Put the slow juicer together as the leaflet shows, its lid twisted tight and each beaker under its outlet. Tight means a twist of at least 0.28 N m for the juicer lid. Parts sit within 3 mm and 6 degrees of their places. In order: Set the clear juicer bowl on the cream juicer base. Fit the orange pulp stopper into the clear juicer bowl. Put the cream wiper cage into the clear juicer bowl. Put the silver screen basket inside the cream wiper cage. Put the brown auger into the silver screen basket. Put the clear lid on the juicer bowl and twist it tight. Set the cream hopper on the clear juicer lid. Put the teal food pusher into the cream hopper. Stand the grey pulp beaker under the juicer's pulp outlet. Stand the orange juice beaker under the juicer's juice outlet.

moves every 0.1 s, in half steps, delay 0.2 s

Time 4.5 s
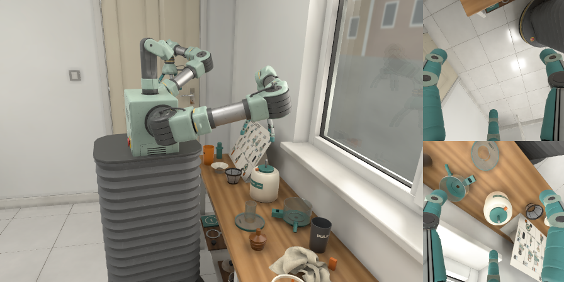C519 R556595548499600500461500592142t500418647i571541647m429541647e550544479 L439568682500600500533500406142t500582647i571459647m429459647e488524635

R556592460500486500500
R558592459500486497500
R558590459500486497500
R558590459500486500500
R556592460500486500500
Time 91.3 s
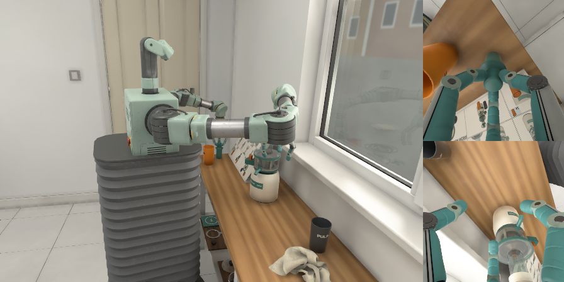C519 R569607527499600500436499577089t500447647i546527647m455526646e550560460 L515658702500600500501500600023t500518646i516490646m481489647e454578672

R544548425503500489500 L508404471
R552554415502500484500 L514388457t500489495i487507494m514508493
R553558411503500480500 L517382448t500487494i486508492m515509492
R555558412503500477500 L521384444t500486494i484509491m517510491
R555558412503500477500 L523388440
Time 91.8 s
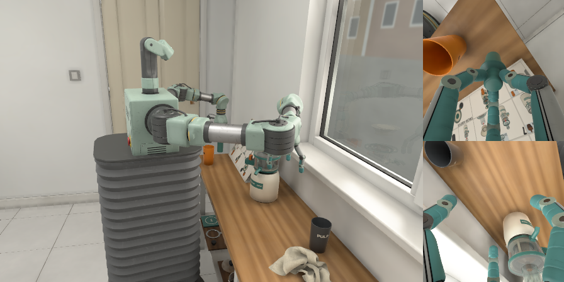C519 R577616515506600501437503577120t500432647i559534647m441534646e547565449 L517642698501600500501500600024t500519647i517490646m481489647e451570673

R555560412503500477500 L526392434
R555560412503500477500 L526396431
R553560414502500479500 L528398424
R553558417502500482500 L529402420
R546554426503502486500 L532406417
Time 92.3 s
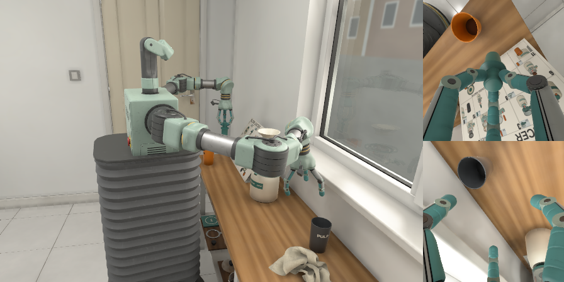C519 R592630494524597504438512577120t500431647i559534647m441534646e538575433 L523616684501600500500500600023t500518647i516490646m482489647e452557672

R534544446502500490500 L533410416
R519530468500500494500 L535414412
R506514486 L535420409
L537426405
R497496500 L537430402
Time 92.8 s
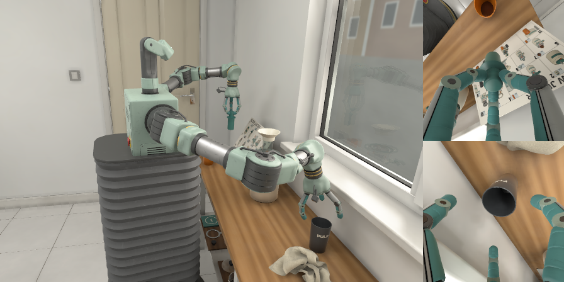C519 R602643479533594506439517578120t500431647i559534647m441534646e532581426 L531595664500600501501499600023t500518647i516490646m482489647e460545667

L538434398
L540438396
L540444394499502499500
L541448392
L541454392
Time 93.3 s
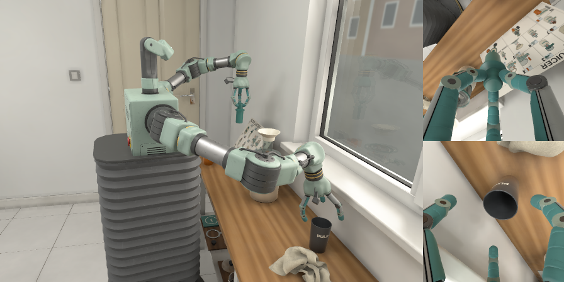C519 R602643479534594505439517578120t500431647i559534647m441534646e532581426 L541578640500600500501500600023t500518647i516490646m482489647e473534656

L543460391
L543466388
L543472385
L543478385
L544484387
